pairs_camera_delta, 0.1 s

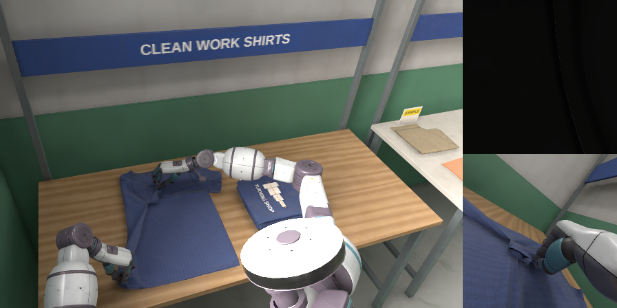R -327 139 1741, -56 68 48, -82 -38 -42, 0, tips 20 47 153, 29 62 155, 6 61 153. L -387 433 1354, -8 78 62, -95 14 -29, 0, tips 22 -50 154, 33 -65 156, 6 -63 154. Base. Camera 1262, 8 -78 -62

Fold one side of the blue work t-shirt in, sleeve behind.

R: position x=+0 y=+0 z=+0 thumb thumb_x=+5 thumb_y=+32 thumb_z=-14 index index_x=+0 index_y=-21 index_z=-10 middle middle_x=+0 middle_y=-7 middle_z=-4 | L: position x=+1 y=-1 z=-1 rotation rx=+0.1 ry=-0.6 rz=-0.1 grip=+1 thumb thumb_x=+4 thumb_y=-34 thumb_z=-15 index index_x=-5 index_y=+23 index_z=-10 middle middle_x=+1 middle_y=+9 middle_z=-4 | base forward=+0 left=+0 turn_left=+0.0
